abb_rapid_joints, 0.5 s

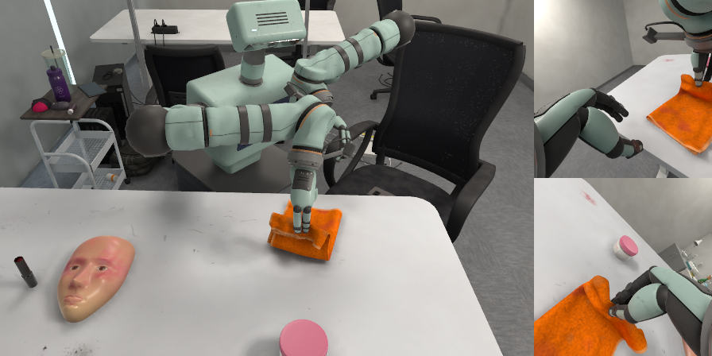R joints 128 72 -94 108 132 -131 161, 527 -263 73, 1 -1 -100, 53 -85 1, 0, tips 14 30 105, 19 42 106, 5 43 105. L joints 136 46 -82 128 -139 94 -63, 418 -69 95, 23 -51 -83, -96 -25 -11, 40, tips 12 -13 104, 18 -65 105, 4 -66 105. Torso joints 170. Camera 881 -682 603, -59 54 -61, 68 73 0
T_ROB_R: MoveAbsJ [128.3,72.4,-93.7,108.0,131.7,-131.0,160.8], vmax, fine, tool0;
T_ROB_R: g_MoveTo 0.0;
T_ROB_R: Set_thumb [13.8,30.4,105.3];
T_ROB_R: Set_index [18.5,42.1,105.5];
T_ROB_R: Set_middle [5.4,42.9,105.2];
T_ROB_L: MoveAbsJ [136.4,45.7,-81.9,127.7,-139.3,93.7,-63.2], vmax, fine, tool0;
T_ROB_L: g_MoveTo 40.4;
T_ROB_L: Set_thumb [12.4,-12.7,104.2];
T_ROB_L: Set_index [17.7,-65.4,105.1];
T_ROB_L: Set_middle [3.9,-66.1,104.8];
Set_torso [170.0];

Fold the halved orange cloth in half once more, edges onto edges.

T_ROB_R: MoveAbsJ [138.7,65.9,-105.3,112.9,134.2,-122.2,166.0], vmax, fine, tool0;
T_ROB_R: Set_thumb [16.1,58.1,93.1];
T_ROB_R: Set_index [15.4,25.1,97.5];
T_ROB_R: Set_middle [4.4,34.3,100.3];
T_ROB_L: MoveAbsJ [136.2,45.6,-82.0,127.6,-139.5,93.6,-63.1], vmax, fine, tool0;
T_ROB_L: g_MoveTo 40.6;
T_ROB_L: Set_thumb [12.6,-12.6,103.8];
T_ROB_L: Set_index [17.6,-65.5,105.1];
T_ROB_L: Set_middle [3.9,-66.2,104.7];
